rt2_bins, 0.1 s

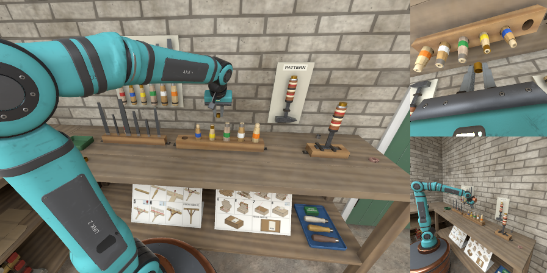R 424 -433 187, 39 -18 -90, 41 91 -1, 18. Camera -296 -140 507, 83 -26 -49, -31 -95 -1

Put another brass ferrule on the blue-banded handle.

0 136 142 125 128 128 128 255
